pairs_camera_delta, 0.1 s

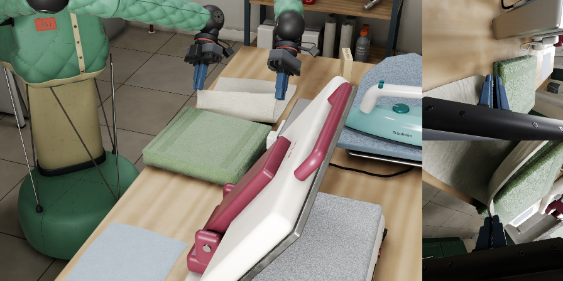R -38 -161 1783, -16 97 -19, 72 -2 -70, 3. L 197 -129 1733, -15 98 -15, -59 -21 -78, 4. Camera 957, -2 -83 -56

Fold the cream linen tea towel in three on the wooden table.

R: position x=-2 y=-3 z=-9 rotation rx=-0.1 ry=-0.2 rz=+0.1 grip=+2 | L: position x=-3 y=-2 z=-7 rotation rx=+0.7 ry=-8.2 rz=+1.4 grip=+2
